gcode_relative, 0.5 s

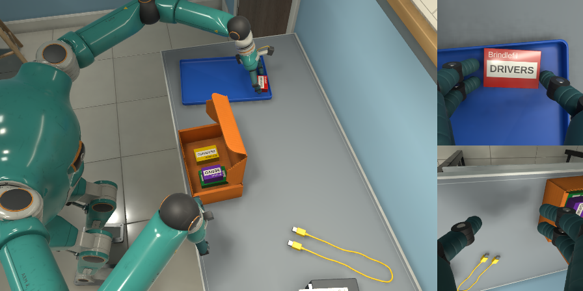R 505 -246 133, 14 26 -96, -23 95 22, 66, tips 0 -42 145, 12 41 147, -12 40 147. L 709 329 26, 35 -4 -94, -7 -100 1, 68, tips 0 42 145, 12 -43 146, -12 -43 146. Base. Camera 524 -587 991, 3 56 -83, 100 -4 1

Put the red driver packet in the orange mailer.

T1 G91 G1 X0.0 Y0.0 Z0.0 A0.0 B0.0 C0.0 S66.0
T2 G91 G1 X0.0 Y0.0 Z1.1 A0.0 B0.0 C0.0 S42.1
T2 M100 (thumb) 0.0 -30.8 -10.5
T2 M100 (index) 0.0 23.2 -5.6
T2 M100 (middle) 0.0 23.8 -5.7
